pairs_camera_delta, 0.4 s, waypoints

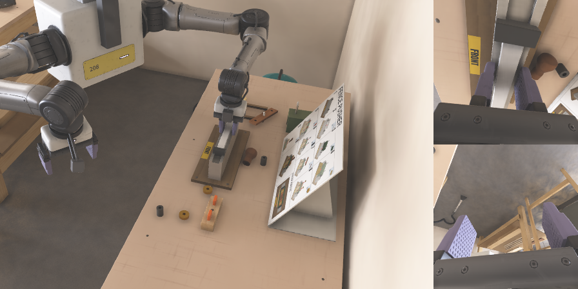R -338 30 1040, -18 64 75, -81 33 -48, 94. L 38 -54 1480, -6 77 63, 97 20 -16, 31. Base. Camera 989, 6 -77 -63

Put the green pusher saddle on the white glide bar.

R: position x=-1 y=+1 z=+0 | L: position x=-2 y=-8 z=-4 rotation rx=+0.5 ry=+0.3 rz=-0.1 grip=+1 | base forward=+0 left=+0 turn_left=+0.0
